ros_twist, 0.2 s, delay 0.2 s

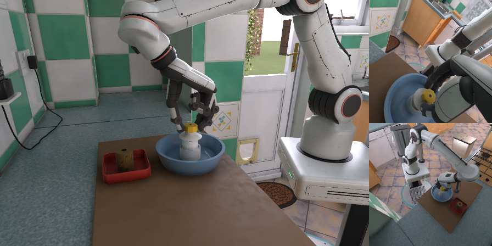R 499 179 125, 0 0 -100, -84 -54 0, 36, tips 20 37 176, 33 94 177, 9 95 177, -14 61 80, -31 59 73. Base. Camera 417 819 375, 14 -92 -36, -99 -15 0

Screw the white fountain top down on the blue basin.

twist: {linear: {x: 0.000, y: 0.001, z: -0.002}, angular: {x: 0.00, y: 0.02, z: 1.92}}
gripper: {position: 0.043}
thumb: {thumb_x: 0.000, thumb_y: 0.000, thumb_z: 0.000}
index: {index_x: 0.000, index_y: -0.001, index_z: 0.005}
middle: {middle_x: 0.000, middle_y: 0.000, middle_z: 0.000}
ring: {ring_x: 0.000, ring_y: -0.010, ring_z: 0.014}
little: {little_x: 0.004, little_y: -0.007, little_z: 0.023}
cmd_vel: {linear: {x: 0.000, y: 0.000}, angular: {z: 0.00}}
